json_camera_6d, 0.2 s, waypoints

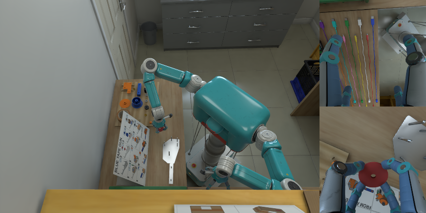R 1 150 1530, 6 54 84, -35 80 -49, 43, tips 0 -27 123, 29 0 123, 0 29 122, -27 0 122. L 300 378 1136, 5 55 83, -66 -61 44, 126, tips 0 73 123, 73 0 123, 0 -73 123, -73 0 123. Camera 1476, -5 -55 -83
{"right": {"position": [0.001, 0.150, 1.530], "rotation": [0.934, 0.269, -0.236, -0.353, 0.797, -0.490], "gripper": 0.043, "thumb": [0.000, -0.027, 0.123], "index": [0.029, 0.000, 0.123], "middle": [0.000, 0.029, 0.122], "ring": [-0.027, 0.000, 0.122]}, "left": {"position": [0.300, 0.378, 1.136], "rotation": [-0.754, 0.569, -0.329, -0.655, -0.613, 0.442], "gripper": 0.126, "thumb": [0.000, 0.073, 0.123], "index": [0.073, 0.000, 0.123], "middle": [0.000, -0.073, 0.123], "ring": [-0.073, 0.000, 0.123]}}

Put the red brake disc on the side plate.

{"right": {"position": [0.020, 0.192, 1.500], "rotation": [0.863, 0.396, -0.315, -0.503, 0.742, -0.443], "gripper": 0.028, "thumb": [0.000, -0.013, 0.117], "index": [0.006, 0.000, 0.114], "middle": [0.000, 0.009, 0.114], "ring": [-0.009, 0.000, 0.115]}, "left": {"position": [0.300, 0.379, 1.136], "rotation": [-0.754, 0.568, -0.328, -0.654, -0.613, 0.442], "gripper": 0.126, "thumb": [0.000, 0.073, 0.123], "index": [0.073, 0.000, 0.123], "middle": [0.000, -0.073, 0.123], "ring": [-0.073, 0.000, 0.123]}}
